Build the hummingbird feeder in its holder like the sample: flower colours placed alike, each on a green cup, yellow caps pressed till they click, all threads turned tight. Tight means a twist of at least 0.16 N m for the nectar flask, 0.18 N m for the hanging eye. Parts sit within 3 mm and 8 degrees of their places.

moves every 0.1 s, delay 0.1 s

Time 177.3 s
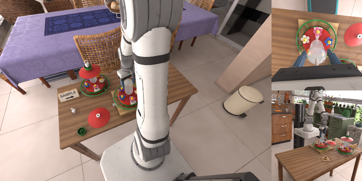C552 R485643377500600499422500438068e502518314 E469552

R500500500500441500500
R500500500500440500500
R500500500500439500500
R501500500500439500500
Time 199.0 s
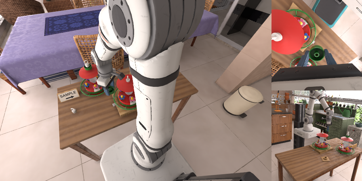C552 R464628359499600499463499407049e503513295 E469552

R534469530500509499500
R534474530501510499500
R533484529501509499500
R530495527500508499500
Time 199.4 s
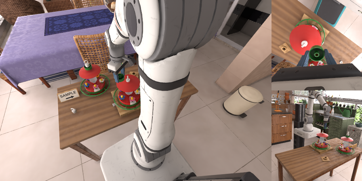C552 R476618369499600500452500412049e507513294 E469552

R521502520500506499500
R512504512500504499500
R506502505
R502501502
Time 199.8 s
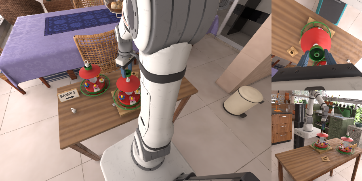C552 R485619376500600499445500416049e507514299 E469552

hold
hold
R500505500
R500510500
R500510501
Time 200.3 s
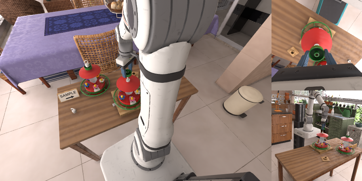C552 R484620377500600500445500416049e506514300 E469552

R500508501
R500510500
R500514499
R500515500
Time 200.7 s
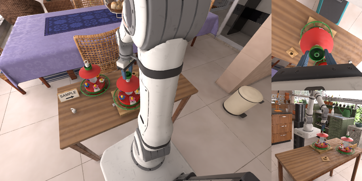C552 R484625377500600500445500416049e506515303 E469552

R500513500
R500509500
R500507500
R500504500
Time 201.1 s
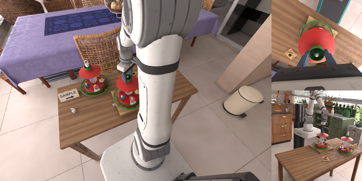C552 R484630377500600500445500416049e505515305 E469552

hold
hold
R500500500500500500511
R500499500
R500498500
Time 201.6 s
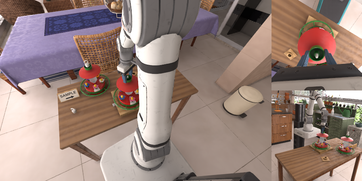C552 R484631377500600500445500416049e505515305 E469552

R500496500
R500490500
R499484500500498500500
R493481501500492500500
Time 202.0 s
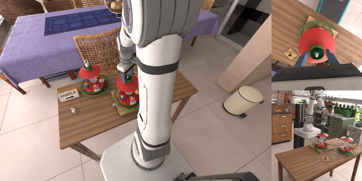C552 R484629377500600500445500416060e505515304 E469552

R484483504500484500482
R472492506500472500500
R463502507500462500500
R457512506500456500500
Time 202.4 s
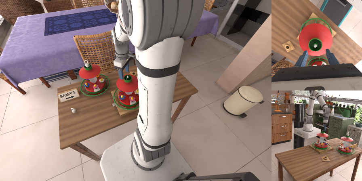C552 R478622378500600500467500406055e504515303 E469552

R456519505500453501500
R456521503500452501500
R457522501500453501500
R457522499501453501500
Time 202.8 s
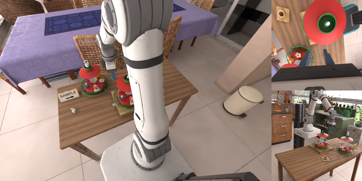C552 R457630380501600499541499409042e493519314 E469552

R458521497501453501500
R458521495500453500500
R459521493500453500500
R459521491500453501500
